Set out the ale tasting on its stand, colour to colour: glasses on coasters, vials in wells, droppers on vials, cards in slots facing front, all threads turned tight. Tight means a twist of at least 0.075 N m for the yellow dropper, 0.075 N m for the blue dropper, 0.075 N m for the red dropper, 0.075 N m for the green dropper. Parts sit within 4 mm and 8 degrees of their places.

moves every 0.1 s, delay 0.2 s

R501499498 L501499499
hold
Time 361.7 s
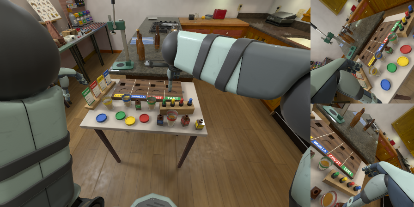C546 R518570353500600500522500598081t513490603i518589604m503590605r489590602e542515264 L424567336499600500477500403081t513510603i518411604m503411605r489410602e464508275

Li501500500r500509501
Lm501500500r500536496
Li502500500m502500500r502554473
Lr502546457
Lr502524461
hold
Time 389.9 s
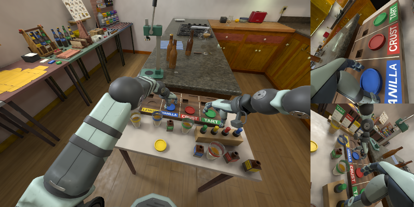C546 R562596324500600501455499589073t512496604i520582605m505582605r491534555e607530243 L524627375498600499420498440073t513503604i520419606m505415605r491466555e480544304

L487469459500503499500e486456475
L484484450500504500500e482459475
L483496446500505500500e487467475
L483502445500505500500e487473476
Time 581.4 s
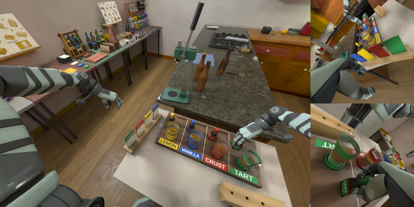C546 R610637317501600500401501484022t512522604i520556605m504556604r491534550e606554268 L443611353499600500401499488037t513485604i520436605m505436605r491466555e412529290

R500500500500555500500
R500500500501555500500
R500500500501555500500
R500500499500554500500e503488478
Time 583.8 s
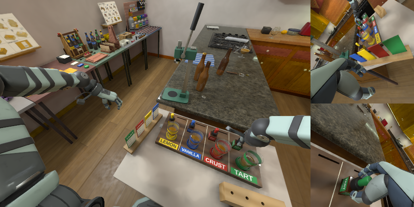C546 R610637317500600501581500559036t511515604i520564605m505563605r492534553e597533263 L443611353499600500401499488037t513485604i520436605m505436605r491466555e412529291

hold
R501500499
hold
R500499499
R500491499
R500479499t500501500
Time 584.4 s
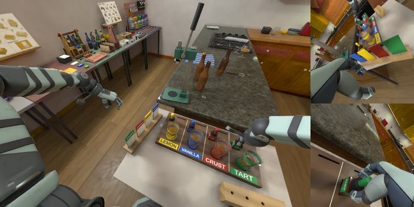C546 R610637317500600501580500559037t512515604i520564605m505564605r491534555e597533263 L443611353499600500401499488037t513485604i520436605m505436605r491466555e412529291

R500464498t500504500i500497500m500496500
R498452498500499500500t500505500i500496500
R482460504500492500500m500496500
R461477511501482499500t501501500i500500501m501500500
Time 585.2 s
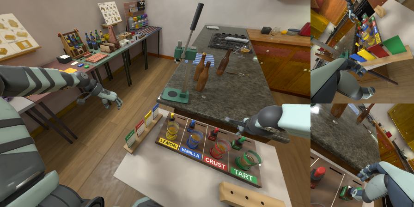C546 R594617323501600502562498578026t513521604i520560605m505560604r491534555e590521256 L444611353499600500401499488037t513485604i520436605m505436605r491466555e413529291

R444498515502474500500t500501500i500499500m500499500
R444499515501474500500t500499500m500500501
R445499515501475500500
R445499515502475501500
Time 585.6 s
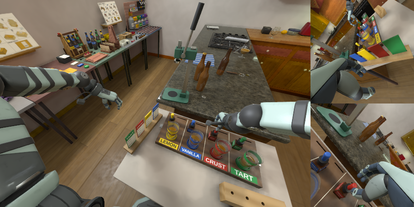C546 R570617329502600504530495595025t513521604i520559605m505559605r492534556e584520261 L444611353499600500401499488037t513485604i520436605m505436605r491466555e413529291

R445498515502475501500
R446498515502475501500m500500499
R445498515502475501500
R445499515502474501500
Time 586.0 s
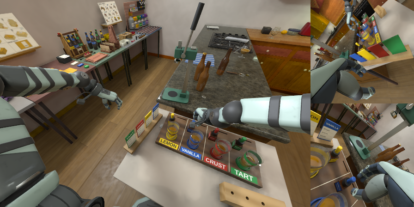C546 R547617336500600507494493600026t513520604i520558605m505559606r491534556e578522267 L444611353499600500401499488037t513485604i520436605m505436605r491466555e413529291

R445498515502474501500
R446498516502475501500
R446498516502475501500
R446499515502475501500
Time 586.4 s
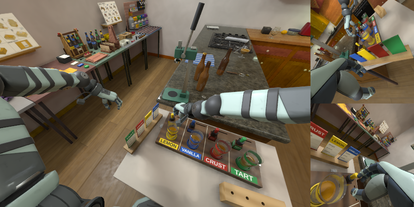C546 R526616342497600508462491592026t513520604i520558605m505559605r491534556e573525273 L444611353499600500401499488037t513485604i520436605m505436605r491466555e413529291

R446500515501475502500
R447501514501476502500
R459504511501481501500
R474508507501487501500
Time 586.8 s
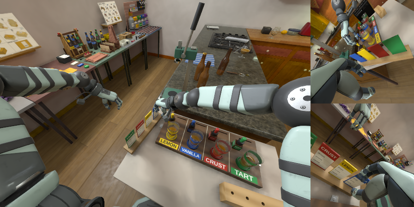C546 R500616350492599508429489569026t513520604i520558605m505559605r491534556e559535284 L444611353499600500401499488037t513485604i520436605m505436605r491466555e413529290

R488506503501494501500
hold
R501499498
hold
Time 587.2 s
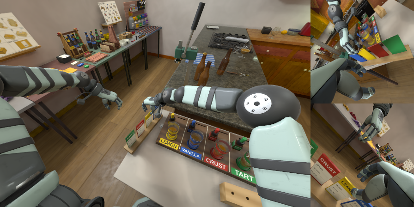C546 R490619353490599507419488557026t513520604i520558605m505559605r491534556e555541287 L444611353499600500401499488037t513485604i520436605m505436605r491466555e413528290

hold
hold
hold
R502499499
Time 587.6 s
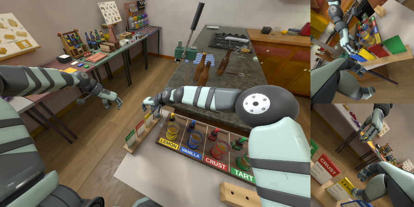C546 R490619353490599508419487557026t513520604i520558605m505559605r491534556e555541287 L444611353499600500401499488037t513485604i520436605m505436605r491466555e413528290

hold
hold
hold
R501508498
R501517498500499500500t500501500i500499500m500499500
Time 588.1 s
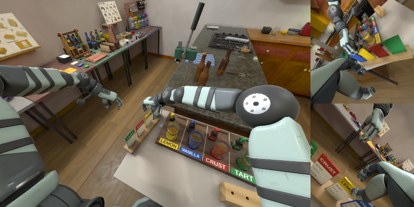C546 R490619353490599508419487557026t513520604i520558605m505559605r491534556e555541287 L444611353499600500401499488037t513485604i520436605m505436605r491466555e413529290

R500521498t500504500i500496500m500496500
R500518499e501516507
R500510498i500496500m500496500
Rt500503500i500496500m500496500
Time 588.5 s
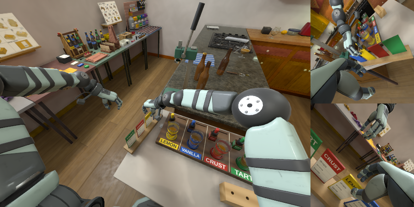C546 R490625353490599507418488556022t513522604i520556605m505557605r491534556e555546289 L444611353499600500401499488037t513485604i520436605m505436605r491466555e413528290

Rt500503500i500496500m500496500
R501499499i500496500m500496500
Rt500503500i500495500m500496500
Rt500503500i500495500m500496500
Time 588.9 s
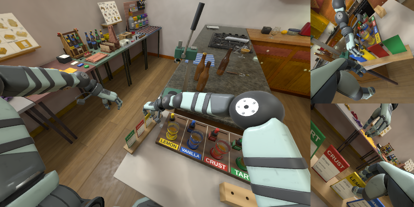C546 R490627353490599507418487556014t513525604i520552605m505552605r491534556e555546289 L444611353499600500401499488037t513485604i520436605m505436605r491466555e413529290

Rt500503500i500495500m500496500
Rt500503500i500495500m500496500
Rt500503500i500495500m500496500
Rt500504500i500496500m500495500
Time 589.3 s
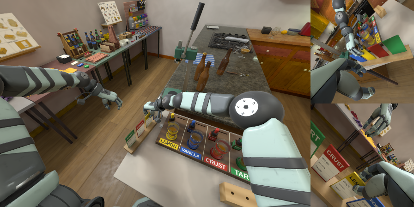C546 R490627353490599507418487556006t513528604i520546605m505547605r491534556e555546289 L444611353499600500401499488037t513485604i520436605m505436605r491466555e413529290

Rt500501500m500498500
Rt501514495i498493497m500494497r500500499
R501494498t503528485i496486492m499488492r500500497
R501485498t506537476i495481489m498484488
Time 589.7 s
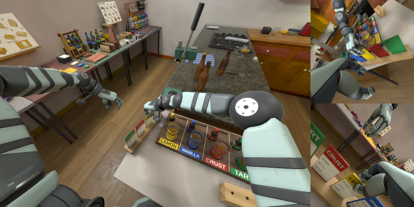C546 R490627353490599507418487556002t513529605i520543606m505544606r491534556e555546289 L444611353499600500401499488037t513485604i520436605m505436605r491466555e413529290

R501470499t506535478
R501456499t506535479i495479489m498483489r500500498
R502447498500501501500t505534479r500500498
R503444498r500500498
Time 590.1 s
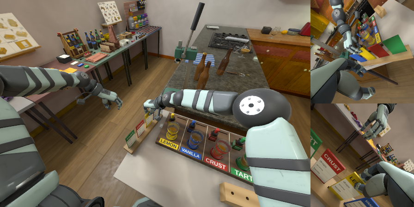C546 R490621353490599507418487556000t513533603i519543605m506544604r492534553e555543288 L444611353499600500401499488037t513485604i520436605m505436605r491466555e413529290

R504443498500503501500
R507443499501504501500r500500498
R515456498502510504500
R527477498504519507500
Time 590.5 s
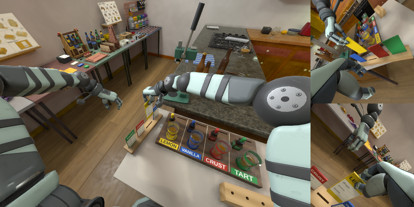C546 R491596353489599508420486559000t513533603i520543606m506544605r492534551e557529279 L444611353499600500401499488037t513485604i520436605m505436605r491466555e413529290

R537500497507527509500r500501498
R543515497509531510500e529495488
R544524496510532509500e523501494
R543526497511532508500
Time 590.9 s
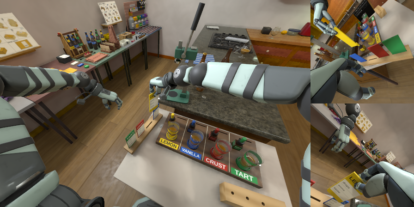C546 R500588353483597517438476575000t513533603i520543606m506544605r492534549e565523273 L444611353499600500401499488037t513485604i520436605m505436605r491466555e413529291

R542525497512532506500i494479488r500501499
R541525497512532505500
R541525497513532503500
R540525497513531501500
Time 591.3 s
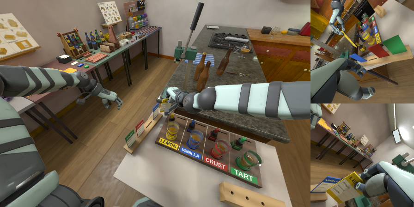C546 R518598353485591539481459589000t513533603i520543606m506544605r492535548e571523271 L444611353499600500401499488037t513485604i520436605m505436605r491466555e412529291

R537527498513529500500
R532534498512526499500
R523535499510520499500e452547529
R512531499506511499500e464537518
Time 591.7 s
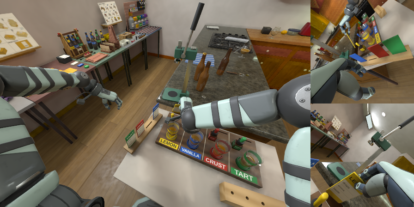C546 R536609353503582557520444580000t513533603i520543605m506544605r491536547e560531281 L444611353499600500401499488037t513485604i520436605m505436605r491466555e413529291

R504522498
R501513495
R500506495500501500500
R500503496
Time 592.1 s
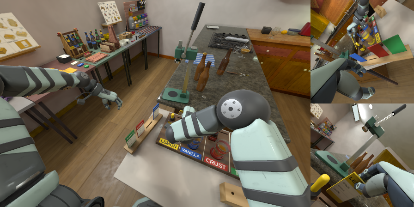C546 R542622352515577562533437570000t513533603i520543605m506544605r491536547e546546289 L444611353500600500401499488037t513485604i520436605m505436605r491466555e413529290

R499502497
hold
hold
hold
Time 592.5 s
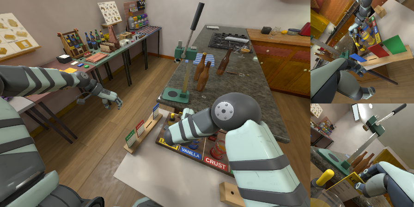C546 R542624352515577562534437570000t513533603i520543605m506544605r491536547e544548290 L444611353499600500401499488037t513485604i520436605m505436605r491466555e413529291

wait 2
R501501497502501502500
R500503495503501503500e490506501
R499504493e487507500
R498503492501500501500e489504499
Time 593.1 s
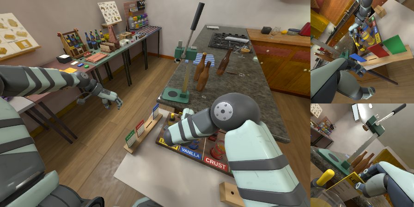C546 R542624351515576563535436568000t513533603i520543605m506544605r491536547e543549290 L444611353499600500401499488037t513485604i520436605m505436605r491466555e413529291

R500502495498500502500e500499499
R503500501495501502500e511490498
R507496509490501504500
R509493515486500507500
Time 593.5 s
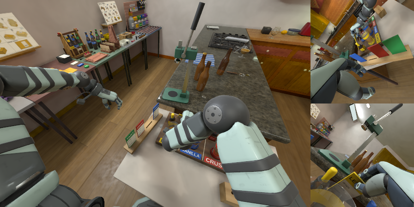C546 R541625349513577563537438569000t513533603i520543605m506544605r491536547e542548289 L444611353500600500401499488037t513485604i520436605m505436605r491466555e413529290

R510491518484500508500
R510493518483499508500
R509495517482499508500
R509497517483499507500
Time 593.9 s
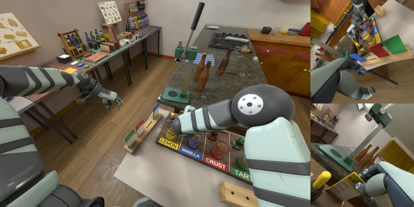C546 R544623356506588546543456579000t513533603i520543605m506544605r491536547e557538285 L444611353499600500401499488037t513485604i520436605m505436605r491466555e413529290

R504501517484500502500t506534479m498482488
R498503515486500496500
R495503508491500496500
R497501502
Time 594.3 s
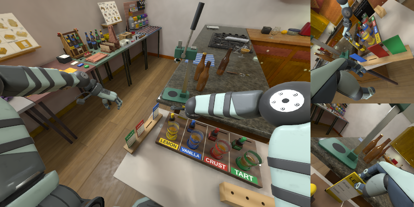C546 R546623363500597524544479587000t513533603i520543605m505544605r491536547e560538285 L443611353499600500401499488037t513485604i520436605m505436605r491466555e412529290

hold
hold
R502499498
hold
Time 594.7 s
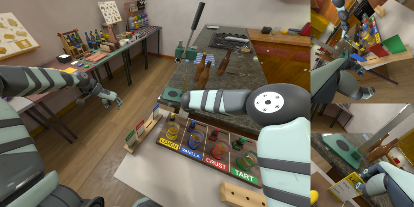C546 R545624364503598518544482588000t513533603i520543605m505544605r491536547e559539285 L444611353500600500401499488037t513485604i520436605m505436605r491466555e413528290

R500501499498500500500
R498503500495499500500
R498504500494499500500t503519492i497489495m499491495
R499504500494499501500t501500500i500499500m500499500
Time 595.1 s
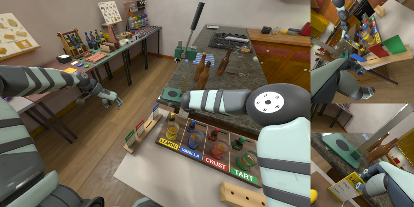C546 R545624364503599517544484588000t513533603i520543605m505544605r491536547e558539286 L444611353499600500401499488037t513485604i520436605m505436605r491466555e413528290

Rt500499500i500501500m500501500
hold
Rt500500499i499501499m500501499
Rm500501499
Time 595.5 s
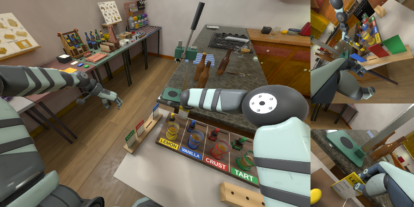C546 R545626364502599510543490590002t513530604i521544606m505545605r491536547e558540286 L444611353499600500401499488037t513485604i520436605m505436605r491466555e413528290

Rt500496500i500505500m500505500
Rt500492500i501513499m500510500r500499504
R501500499t500488501i500514500m500512501r500498505
Rt500492501i500510500r500498507
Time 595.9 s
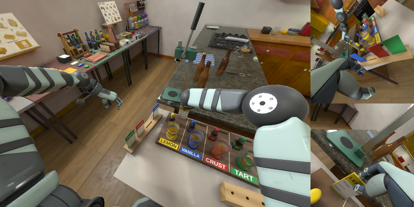C546 R545626364502599510543490590006t513528604i520547605m505548605r491536547e558540286 L444611353499600500401499488037t513485604i520436605m505436605r491466555e413528290

Rt500497501
Rr500500503
Rr500500502
hold
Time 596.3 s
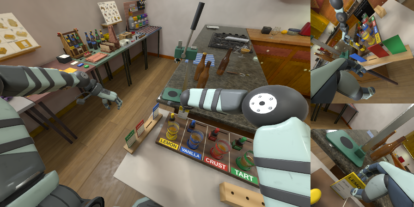C546 R545626365502599510543490590026t513520605i520559605m505558605r492534554e558540286 L444611353499600500401499488037t513485604i520436605m505436605r491466555e413528290

hold
R501490498
R501479498
R500464498
R496457496499497500500
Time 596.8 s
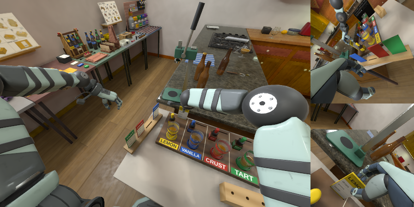C546 R545623364502599510543490590026t513520605i520559605m505558605r492534555e558538285 L444611353499600500401499488037t513485604i520436605m505436605r491466555e413528290

R480468490500487500500
R462487482500476500500
R453499478500470500500
R451502478501469500500
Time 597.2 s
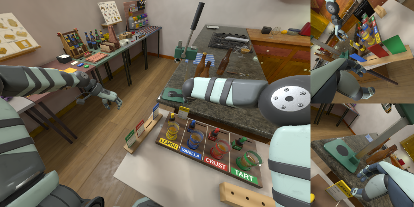C546 R541610363501599510536490593026t513520605i520559605m505558605r492534555e559531281 L444611353499600500401499488037t513485604i520436605m505436605r491466555e413528290

R451504478501469500500
R451505478501469500500
R451504478501469500500
R452505477501469500500
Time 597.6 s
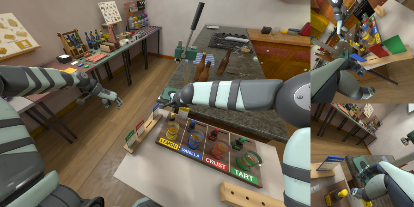C546 R521611354498599511493489599026t513520605i520559605m505558605r492534555e560527278 L444611353499600500401499488037t513485604i520436605m505436605r491466555e413529290

R451505477501469500500
R451506478500469501500e494512510
R453506479500470501500e492515512
R456507480501472501500
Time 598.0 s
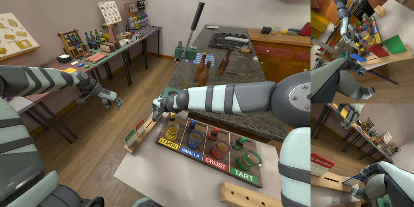C546 R497614344493599510445488583026t513520605i520559605m505558605r492534555e557529280 L444611353499600500401499488037t513485604i520436605m505436605r491466555e413528291

R468509485501479500500
R481510490501487500500
R492507495500494501500
hold
